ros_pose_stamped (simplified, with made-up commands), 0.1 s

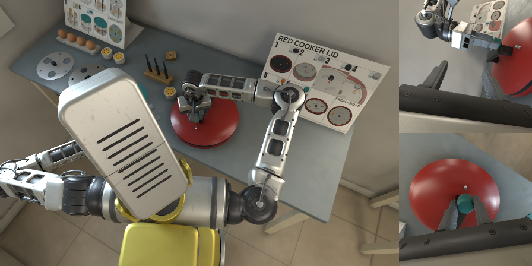R 410 -39 137, 0 0 -100, -28 96 0, 31. L 380 107 202, 50 -86 10, 4 -9 -100, 68. Base. Camera -82 -108 957, 46 5 -89, 6 -100 -3
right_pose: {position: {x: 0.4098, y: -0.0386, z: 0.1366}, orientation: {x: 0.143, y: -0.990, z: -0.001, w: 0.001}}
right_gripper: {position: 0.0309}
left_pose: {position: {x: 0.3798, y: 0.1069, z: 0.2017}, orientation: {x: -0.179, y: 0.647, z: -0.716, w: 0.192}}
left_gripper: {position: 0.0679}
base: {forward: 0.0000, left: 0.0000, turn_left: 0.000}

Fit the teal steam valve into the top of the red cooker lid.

right_pose: {position: {x: 0.4108, y: -0.0369, z: 0.1326}, orientation: {x: 0.143, y: -0.990, z: -0.002, w: 0.000}}
right_gripper: {position: 0.0000}
left_pose: {position: {x: 0.3796, y: 0.1066, z: 0.2019}, orientation: {x: -0.178, y: 0.647, z: -0.716, w: 0.192}}
base: {forward: 0.0001, left: 0.0000, turn_left: 0.000}
